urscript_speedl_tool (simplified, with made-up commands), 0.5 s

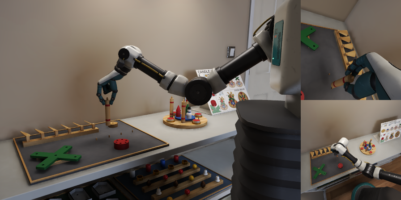R -182 211 1003, 0 100 1, -99 -1 16, 13, tips 15 32 124, 24 60 125, 6 59 125, -10 42 56, -22 41 51. Base. Camera 1205, 0 20 98, 100 0 0

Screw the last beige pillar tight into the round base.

speedl(in_tool([-0.045, -0.108, -0.074, -0.01, 0.00, -0.67]), a=5)
rq_move(255)
set_thumb([0.000, 0.000, 0.000])
set_index([0.000, 0.000, 0.000])
set_middle([0.000, 0.000, 0.000])
set_ring([0.000, 0.000, 0.000])
set_little([0.000, 0.000, 0.000])
set_base([0.000, 0.000, 0.000])
